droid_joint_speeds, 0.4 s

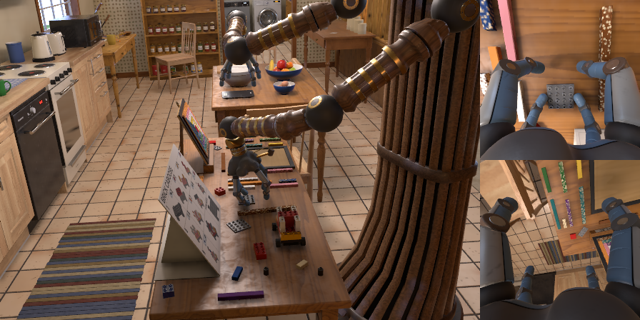R joints 29 66 79 96 -66 -102 -130, 259 -852 1074, 0 0 -100, 98 18 0, 195, tips 0 -110 179, 109 0 179, 0 109 179, -109 0 179. L joints -13 52 -82 58 66 -86 4, 494 -222 788, -26 10 -96, -37 91 19, 90, tips 0 57 179, 53 0 179, 2 -53 178, -54 5 178. Torso joints 483. Base. Camera 1150 1199 1598, -36 -85 -39, -91 41 -4

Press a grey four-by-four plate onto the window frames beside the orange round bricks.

[0.00, 0.00, 0.00, -0.01, 0.00, 0.00, 0.00, 0.00, 0.000, 0.000, 0.000, 0.000, 0.000, 0.000, 0.000, 0.000, 0.000, 0.000, 0.000, 0.000, 0.00, 0.00, 0.00, -0.01, 0.00, 0.00, 0.00, 0.40, 0.000, 0.000, 0.000, 0.000, 0.000, 0.000, -0.006, -0.021, -0.002, -0.018, -0.017, -0.001, 0.000, 0.000, 0.000, 0.000]
